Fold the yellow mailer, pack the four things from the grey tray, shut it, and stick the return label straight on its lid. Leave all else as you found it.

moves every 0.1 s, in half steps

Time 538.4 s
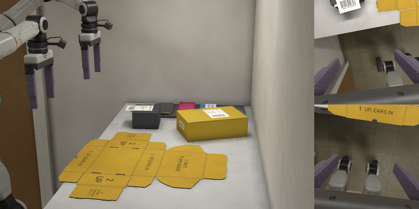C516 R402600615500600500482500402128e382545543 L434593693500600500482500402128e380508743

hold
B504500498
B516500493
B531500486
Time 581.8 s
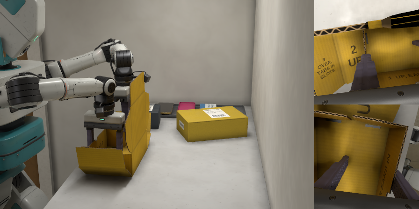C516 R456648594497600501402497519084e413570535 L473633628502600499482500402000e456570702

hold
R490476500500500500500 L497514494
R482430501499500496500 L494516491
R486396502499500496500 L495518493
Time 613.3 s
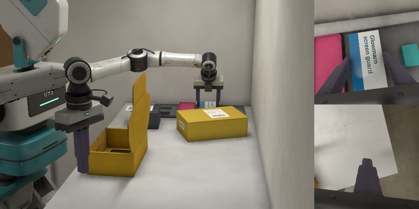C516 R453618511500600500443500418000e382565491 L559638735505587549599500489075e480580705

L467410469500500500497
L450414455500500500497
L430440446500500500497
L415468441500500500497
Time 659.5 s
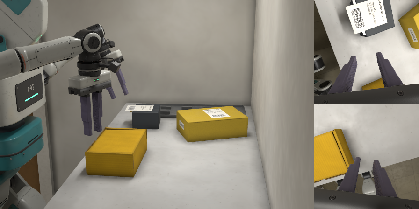C516 R454606551500600501443501418030e392552511 L464612677535593493591464479047e414570749

L506524600495478485500
L509534594495478485500
L514560563499486492500
L517580528
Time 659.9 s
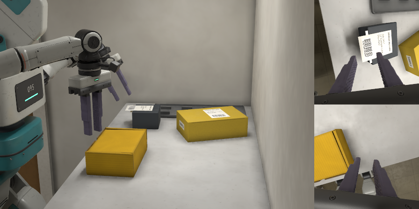C516 R454606552500600501443500418030e392552511 L466620696545589495589455493047e399586759

L511556508502500500500
L504520501
hold
hold
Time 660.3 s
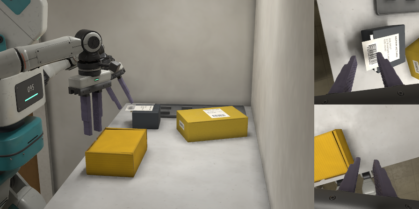C516 R454606551500600501443500418030e392552511 L468628697545589496589455493047e397589759

L512510500
L524520500
L528518499
L528504497
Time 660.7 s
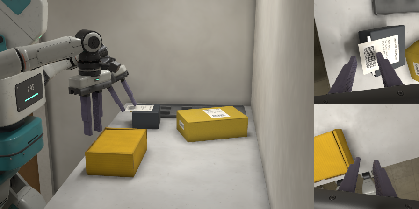C516 R454606551500600500443500418030e392552511 L472631696545589496589455493047e399588759

L516484499
L506470499500500500466
L502468500
L500474500
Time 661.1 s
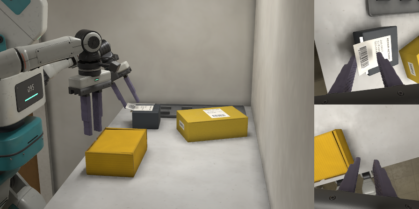C516 R454606551500600500443500418030e392552511 L474626696545589496589455493047e402586758

L500484500
hold
L500500500
hold
hold
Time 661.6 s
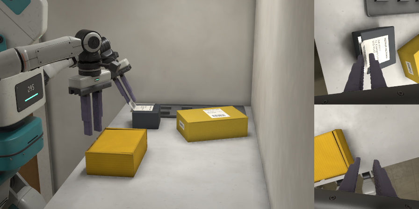C516 R454606551500600501443500418030e392552511 L474624696545589496589455493013e402585758

hold
L500500500500500500496
hold
hold
L500500500500500500497
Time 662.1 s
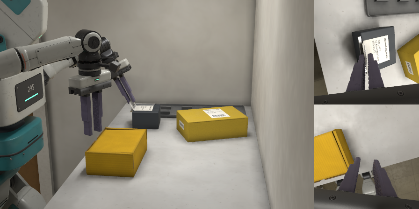C516 R454606551500600501443500418030e392552511 L474624696545589496589455493008e402585758

hold
hold
hold
hold
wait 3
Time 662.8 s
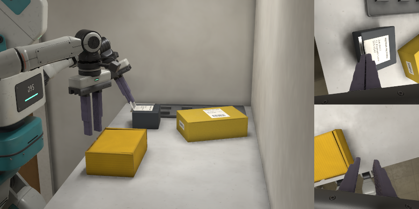C516 R454606551500600501443500418030e392552511 L474624696545589496589455493000e402585758

hold
hold
hold
hold
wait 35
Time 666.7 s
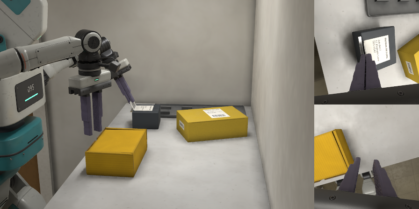C516 R454606551500600501443500418030e392552511 L474624696545589496589455493000e402585758

L504486499
L508458499e506478497
L514428498
L517408493
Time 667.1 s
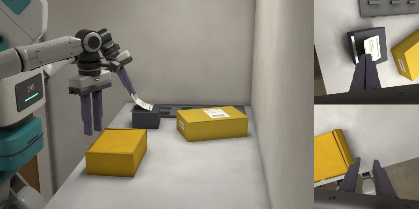C516 R454606551500600500443500418030e392552511 L476615696545589496589455493000e404581756

L515414469500500498500
L505442432499502494500
L494472404500502490500
L489492392500502488500e542446457
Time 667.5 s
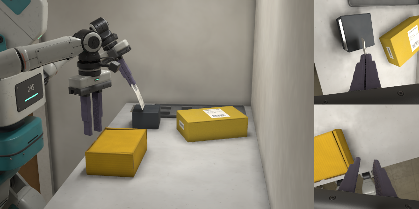C516 R454606551500600500443500418030e392552511 L477602683548587496587451492000e414570749

L488500388498502488500e543446451
L486504389496504490500e545448442
L486504389496504490500e548450433
L486502391498504490500e546450424
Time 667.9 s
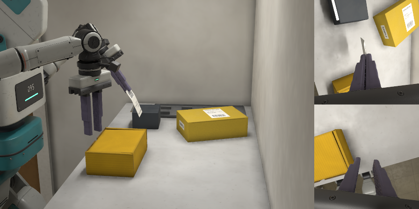C516 R454606552500600500443500418030e392552511 L474602659555583494583444491000e423558736

L486502389498504490500e543452414
L486502389498504490500e539454406
L486502389498504488500e535458401
L486502391496504488500e528464396
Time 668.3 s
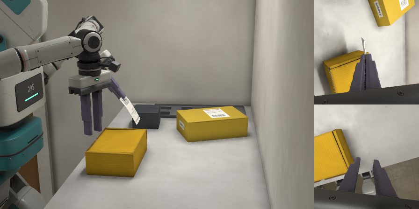C516 R454606551500600500443500418030e392552511 L470603634562578492578438490000e432547715

L488502390496504490500e521472393
L486502389498504490500e515476390
L486502389498504490500e506482388
L486502391498504488500
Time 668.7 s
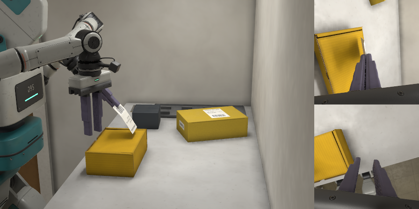C516 R454606551500600500443500418030e392552511 L467603610567574490573432489000e435542690

L488502417
L494500461497502496500
hold
hold
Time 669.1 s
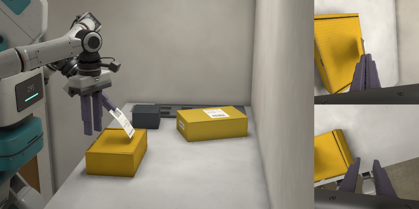C516 R454606552500600500443500418030e392552511 L465603599570571488570429489000e434541679

hold
R526512534507496503470 L508520499
R552522571515492508500 L510538496500498500500
R562528585520492509500 L498542500
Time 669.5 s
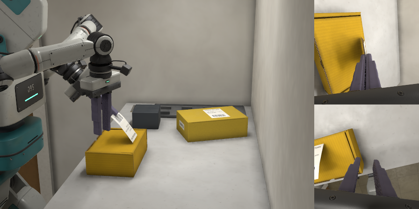C516 R462609561496600508446504416027e399553515 L466609599570571489570429489000e436543678

R560526581521492507500e565518552 L480532503
R560524581521492507500e562522557 L472530505
R558526584521492507500e565530560 L474534504
R549530587519492505500e556532558 L478538504
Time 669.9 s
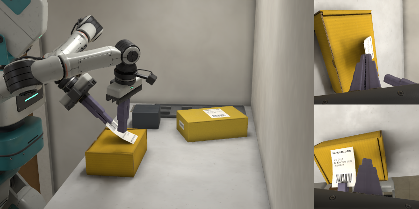C516 R474615579489597523451514414000e414558528 L461616600570571489570429489000e436544675

R531532590515494504500e543528554 L482538501
R509536592509498503500e529520544 L488538500
R492540586e519512529 L492536501
R491540554 L496522501
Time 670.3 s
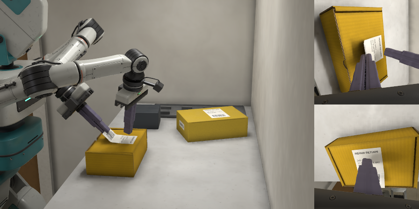C516 R476623598486595527452518414000e422563538 L459624600570571489570429489000e437546672

R495540519
R500536500
R500526498
R500516498
